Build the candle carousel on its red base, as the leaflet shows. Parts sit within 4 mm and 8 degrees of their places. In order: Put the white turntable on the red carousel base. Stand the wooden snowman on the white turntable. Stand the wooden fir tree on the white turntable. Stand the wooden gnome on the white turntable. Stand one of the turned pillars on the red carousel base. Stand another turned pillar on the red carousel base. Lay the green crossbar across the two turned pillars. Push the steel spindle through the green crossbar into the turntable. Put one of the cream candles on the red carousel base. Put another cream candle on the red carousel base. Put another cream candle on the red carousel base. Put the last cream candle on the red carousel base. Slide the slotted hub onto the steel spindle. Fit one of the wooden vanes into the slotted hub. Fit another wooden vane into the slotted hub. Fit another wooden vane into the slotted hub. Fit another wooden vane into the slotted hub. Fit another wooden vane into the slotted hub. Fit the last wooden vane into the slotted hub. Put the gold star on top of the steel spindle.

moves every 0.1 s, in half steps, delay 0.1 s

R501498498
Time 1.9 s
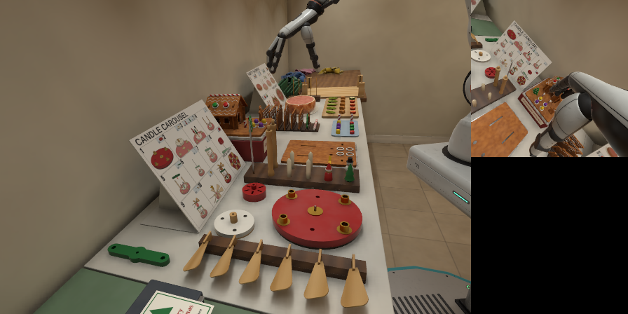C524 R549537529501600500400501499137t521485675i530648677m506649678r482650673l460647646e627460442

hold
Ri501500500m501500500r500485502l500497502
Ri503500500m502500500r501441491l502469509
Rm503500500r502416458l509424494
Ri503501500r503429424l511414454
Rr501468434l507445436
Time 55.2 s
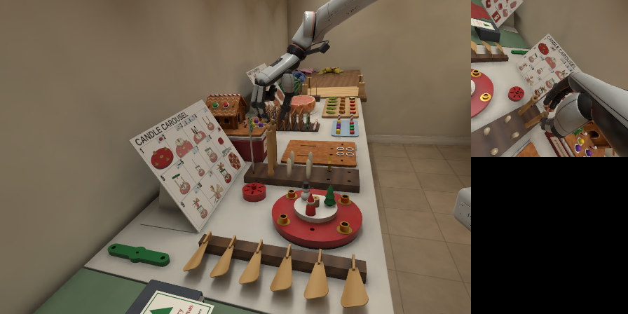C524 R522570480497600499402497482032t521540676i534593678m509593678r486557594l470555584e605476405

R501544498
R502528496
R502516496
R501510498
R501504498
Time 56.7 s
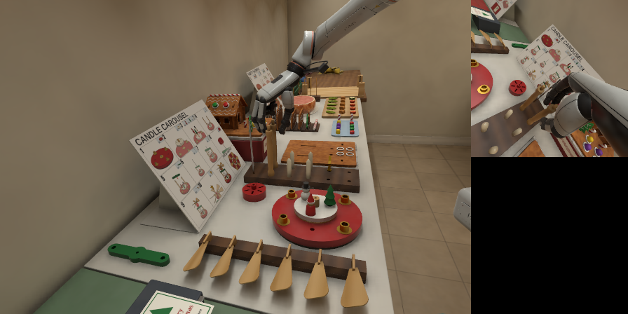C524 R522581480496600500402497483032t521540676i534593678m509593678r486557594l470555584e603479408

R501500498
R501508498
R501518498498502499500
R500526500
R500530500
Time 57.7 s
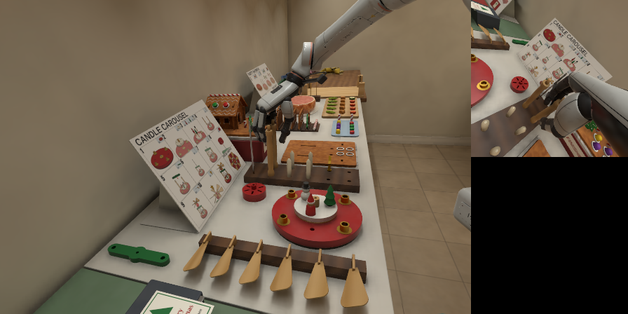C524 R521589480497600499401497483032t521540676i534593678m509593678r486557594l470555584e602482410

Rt500505500i500496500m500495500
hold
Rt500505500m500495500
Rt500504500i500496500m500495500
Rt500503500m500495500
Rt500503500i500496500m500495500
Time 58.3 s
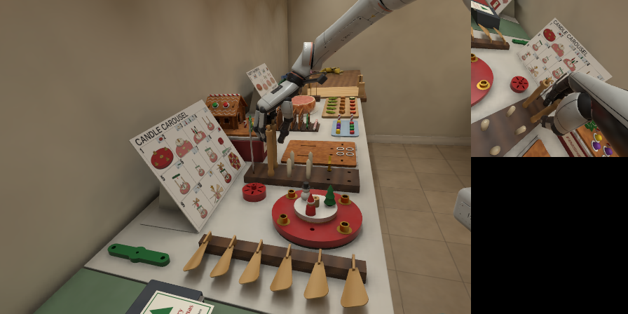C524 R522589481497600500401497483020t521546676i534588678m509586678r486557594l470555584e602482410

Rt500504500i500496500m500495500
Rt500504500i500496500m500495500
Rt500504500i500496500m500495500
Rt500501500i500496500m500499500
Ri500501500m500499500
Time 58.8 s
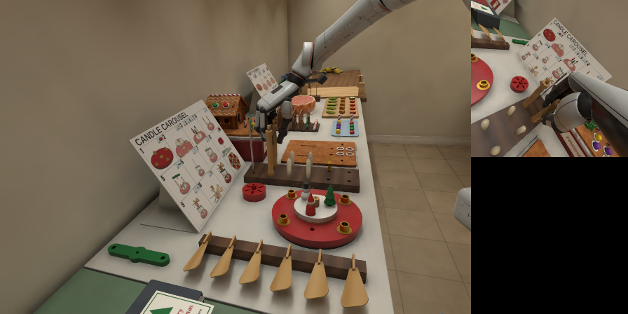C524 R522589481497600500401497483010t522550677i534583678m509579678r486557594l470555584e602482410

Rt500504499i500499500m500498499r500500499
Rt500509498i499498499m500496498r500500496l500501497
Rt500507498l501501496
R501494498t500507498i499496499m500495498r500500496
R501484498r500500496l501501496
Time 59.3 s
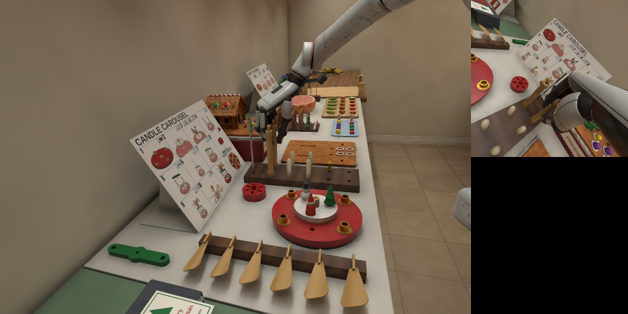C524 R522589481497600500401497483008t522551677i533583678m509579678r486557590l470556581e602482410

R501474498r500501496
R501468498r500501496l500501497
R503462495r500501496l500501497
R504452491500498500500
R508444484r500501496l500501497
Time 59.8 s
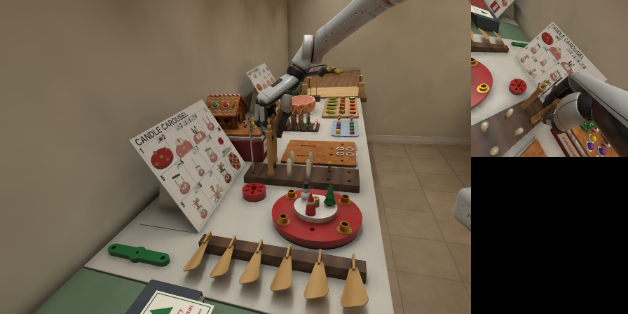C524 R522582480497600500401497483008t522551677i533582678m509578678r486558584l470558576e604478407

R513446473498496499500t501508498l500501497
R521450462498494499500r500501497
R528456449500494500500i499496498r499502498
R533460434500490500500t500509497i499495498m499495498
R540466419498484499500t500510497r499502499
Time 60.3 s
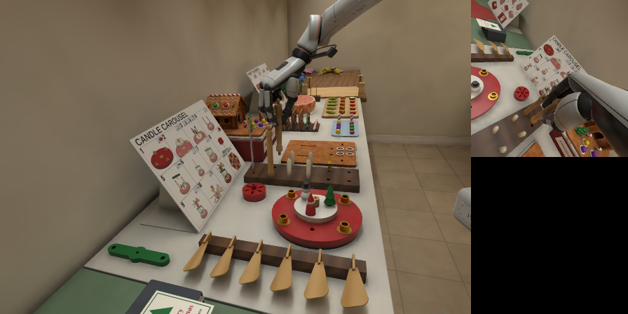C524 R527568471496600500402497479008t522551677i533582678m509578678r486560580l469559573e610468397

R543474410496482498500
R542480407498482499500
R538480401498480499500
R529480401496480498500
R519482395496480498500
